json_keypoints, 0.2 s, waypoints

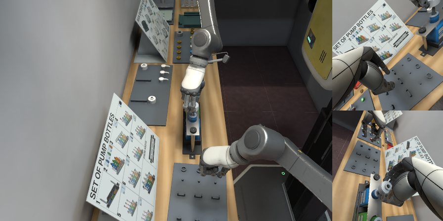R 506 26 1055, 0 -1 -100, 44 90 -1, 30, tips 15 28 134, 26 74 135, 6 74 135, -11 47 60. L 451 290 1014, 0 0 -100, -97 26 0, 12, tips 15 -31 134, 16 -71 136, 7 -47 80, -11 -44 71. Base. Camera 550 769 1760, 6 -71 -70, -100 -4 -4
{"right": {"points": [505.5, 27.3, 1175.2, 494.8, 3.8, 1055.3, 516.6, 48.8, 1055.0], "thumb": [14.8, 27.7, 133.9], "index": [25.7, 73.8, 135.4], "middle": [6.3, 74.0, 135.0], "ring": [-10.9, 46.5, 59.9]}, "left": {"points": [451.7, 290.1, 1133.6, 435.9, 294.6, 1013.7, 466.8, 286.3, 1013.6], "thumb": [15.3, -30.6, 134.0], "index": [16.1, -70.7, 135.5], "middle": [7.1, -46.9, 80.4], "ring": [-10.6, -43.6, 71.1]}, "base": [0.0, 0.0, 0.000]}

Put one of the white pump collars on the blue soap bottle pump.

{"right": {"points": [506.5, 26.5, 1176.3, 506.3, 8.7, 1056.4, 506.0, 43.7, 1056.3], "thumb": [13.9, 38.9, 131.7], "index": [25.2, 68.7, 134.1], "middle": [7.0, 68.7, 132.8], "ring": [-10.8, 45.7, 60.5]}, "left": {"points": [451.6, 290.3, 1133.3, 436.1, 294.6, 1013.4, 466.5, 286.4, 1013.3], "thumb": [15.2, -30.3, 134.0], "index": [16.4, -69.8, 135.5], "middle": [7.0, -47.0, 80.6], "ring": [-10.6, -43.9, 71.3]}}
